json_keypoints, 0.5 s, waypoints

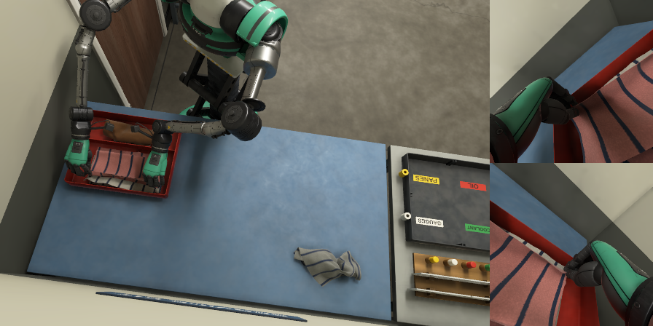R 686 -44 876, 26 17 -95, 79 52 32, 0, tips 13 45 123, 22 51 126, 4 51 125, -13 50 122, -28 52 109. L 557 159 877, 29 14 -95, -85 -41 -32, 0, tips 16 -39 125, 21 -54 126, 3 -52 126, -12 -50 121, -28 -52 110. Base. Camera 674 608 2083, -31 -18 -93, -64 76 7
{"right": {"points": [653.8, -64.9, 990.3, 677.6, -49.4, 873.3, 693.4, -38.9, 879.6], "thumb": [13.0, 45.3, 123.2], "index": [21.7, 50.9, 125.8], "middle": [3.7, 51.0, 125.1], "ring": [-13.0, 50.4, 121.9], "little": [-27.5, 52.0, 109.2]}, "left": {"points": [522.0, 142.9, 990.8, 548.2, 155.2, 873.9, 565.2, 163.4, 880.3], "thumb": [15.7, -38.8, 125.4], "index": [21.1, -53.6, 126.1], "middle": [3.3, -52.4, 126.4], "ring": [-12.4, -49.9, 121.4], "little": [-28.1, -52.2, 109.6]}, "base": [0.0, 0.0, 0.000]}

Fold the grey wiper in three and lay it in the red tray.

{"right": {"points": [659.5, -60.9, 990.2, 675.8, -50.1, 870.5, 703.7, -31.8, 881.0], "thumb": [15.1, 31.2, 124.5], "index": [20.9, 61.7, 124.7], "middle": [3.8, 61.3, 125.2], "ring": [-12.0, 62.4, 121.9], "little": [-27.6, 63.5, 109.2]}, "left": {"points": [526.8, 145.9, 991.2, 545.0, 153.8, 871.7, 574.5, 167.8, 882.0], "thumb": [15.1, -31.8, 124.6], "index": [20.9, -60.4, 125.1], "middle": [3.7, -61.6, 125.1], "ring": [-12.4, -62.1, 121.4], "little": [-27.9, -63.2, 109.4]}}
